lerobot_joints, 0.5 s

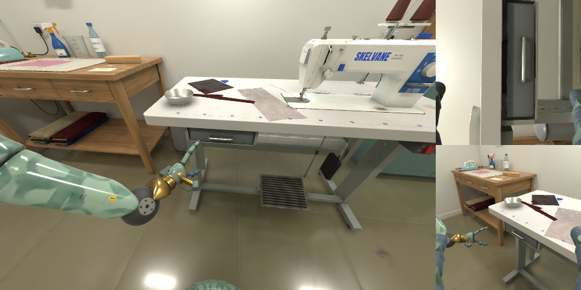R joints 30 32 -5 106 119 -83 34, 368 -95 395, -7 99 -7, 100 8 4, 83, tips 0 -49 96, 0 49 97. L joints -36 37 -18 94 -103 -56 144, 221 328 76, 93 34 -11, -10 -3 -99, 83, tips 0 50 96, 0 -49 97. Torso joints 363. Camera 86 68 352, 48 61 -62, 78 -62 0
{"right_j1.pos": 30.5, "right_j2.pos": 31.6, "right_j3.pos": -5.3, "right_j4.pos": 105.5, "right_j5.pos": 119.0, "right_j6.pos": -83.4, "right_j7.pos": 34.3, "right_grip.pos": 100, "right_thumb_x.pos": 0.0, "right_thumb_y.pos": -49.5, "right_thumb_z.pos": 96.5, "right_index_x.pos": 0.0, "right_index_y.pos": 49.0, "right_index_z.pos": 96.9, "left_j1.pos": -36.1, "left_j2.pos": 37.3, "left_j3.pos": -18.4, "left_j4.pos": 93.6, "left_j5.pos": -102.7, "left_j6.pos": -55.8, "left_j7.pos": 144.0, "left_grip.pos": 100, "left_thumb_x.pos": 0.0, "left_thumb_y.pos": 49.6, "left_thumb_z.pos": 96.4, "left_index_x.pos": 0.0, "left_index_y.pos": -49.3, "left_index_z.pos": 96.7, "t1.pos": 363.5}

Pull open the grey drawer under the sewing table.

{"right_j1.pos": 31.6, "right_j2.pos": 33.9, "right_j3.pos": -6.0, "right_j4.pos": 107.9, "right_j5.pos": 120.8, "right_j6.pos": -81.1, "right_j7.pos": 35.1, "right_grip.pos": 100, "right_thumb_x.pos": 0.0, "right_thumb_y.pos": -49.5, "right_thumb_z.pos": 96.5, "right_index_x.pos": 0.0, "right_index_y.pos": 49.0, "right_index_z.pos": 96.9, "left_j1.pos": -35.7, "left_j2.pos": 40.6, "left_j3.pos": -21.0, "left_j4.pos": 96.0, "left_j5.pos": -99.4, "left_j6.pos": -59.1, "left_j7.pos": 142.7, "left_grip.pos": 100, "left_thumb_x.pos": 0.0, "left_thumb_y.pos": 49.7, "left_thumb_z.pos": 96.4, "left_index_x.pos": 0.0, "left_index_y.pos": -49.4, "left_index_z.pos": 96.7, "t1.pos": 317.8}
